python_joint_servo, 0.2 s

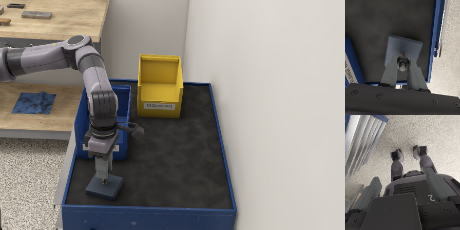R joints 129 0 -78 85 -51 102 -86, 274 50 245, 0 0 -100, 0 -100 0, 94. L joints 112 42 -110 75 -73 89 61, 530 305 67, 1 -1 -100, 52 -86 1, 23. Torso joints 370. Camera 1236 -267 858, -54 63 -55, 73 68 7
right.servo_j([2.247, -0.007, -1.360, 1.486, -0.896, 1.783, -1.499])
right.gripper.move(0.094)
left.servo_j([1.957, 0.729, -1.925, 1.311, -1.273, 1.546, 1.071])
left.gripper.move(0.023)
torso.move(0.370)

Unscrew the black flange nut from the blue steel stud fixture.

right.servo_j([2.247, -0.009, -1.361, 1.482, -0.896, 1.784, -1.501])
left.servo_j([1.963, 0.721, -1.952, 1.304, -1.256, 1.533, 1.578])
left.gripper.move(0.000)
